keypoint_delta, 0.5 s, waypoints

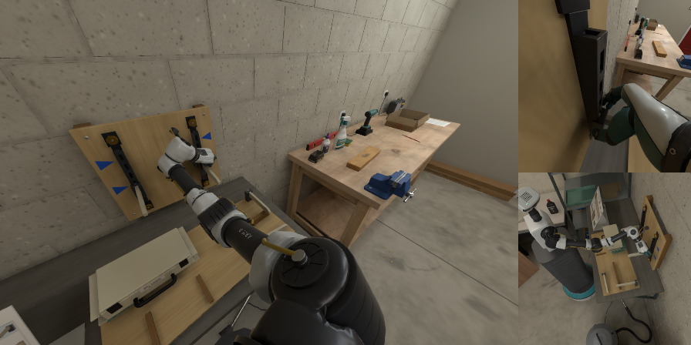R -271 449 702, -33 85 42, 79 0 62, 48, tips 16 15 124, 24 78 126, 6 78 126, -10 42 58, -22 41 52. Base. Head -60 36. Camera 707, 0 58 81, 100 0 0

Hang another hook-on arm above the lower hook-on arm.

R573470486488494504497497507t499500500i500500500m500500500r500498508l501498506 B500500500 E501500
